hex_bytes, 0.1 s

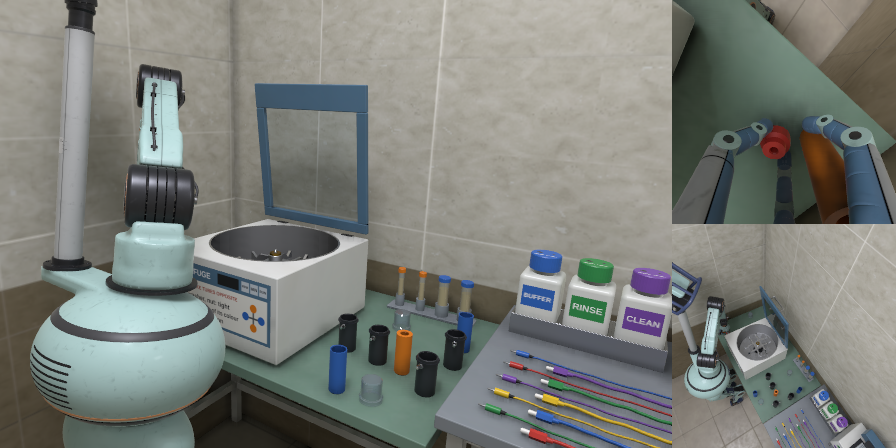R -515 555 1283, -3 100 -2, -91 -2 41, 42, tips 0 -24 151, 28 16 147, -27 16 151. Base. Camera 1296, 1 24 97, 100 -4 0

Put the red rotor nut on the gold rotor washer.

7EC7F97DE79C8B97C2CF3800800800800800800800800800800800800
